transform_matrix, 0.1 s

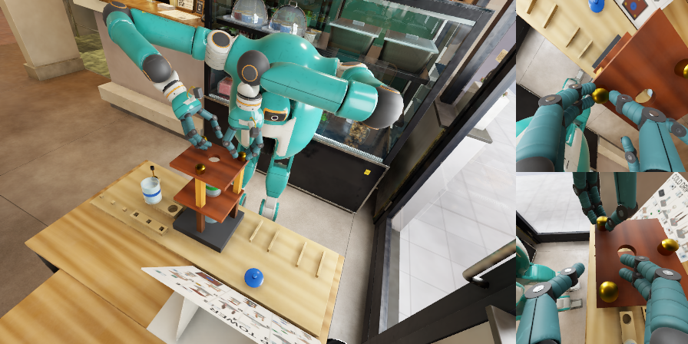R 374 -123 333, 16 76 -64, 98 -19 1, 50, tips 0 -34 146, 12 34 146, -12 33 146. L 401 -22 334, 1 0 -100, 47 -88 0, 18, tips 0 18 145, 12 -17 146, -12 -18 147. Base. Camera 923 95 751, -74 -9 -67, -25 96 15
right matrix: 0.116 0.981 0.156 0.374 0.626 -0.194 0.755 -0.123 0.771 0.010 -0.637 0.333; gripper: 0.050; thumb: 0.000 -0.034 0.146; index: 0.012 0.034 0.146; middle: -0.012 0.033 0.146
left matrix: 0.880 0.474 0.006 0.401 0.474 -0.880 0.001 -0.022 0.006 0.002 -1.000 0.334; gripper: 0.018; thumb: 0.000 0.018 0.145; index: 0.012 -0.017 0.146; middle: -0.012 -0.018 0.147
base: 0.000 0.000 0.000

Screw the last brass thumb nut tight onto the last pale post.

right matrix: 0.124 0.981 0.150 0.373 0.627 -0.194 0.755 -0.123 0.769 0.000 -0.639 0.331; middle: -0.012 0.032 0.147
left matrix: 1.000 0.023 0.006 0.399 0.023 -1.000 -0.002 -0.022 0.006 0.002 -1.000 0.334; gripper: 0.003; thumb: 0.000 0.013 0.143; index: 0.012 -0.015 0.145; middle: -0.012 -0.013 0.145
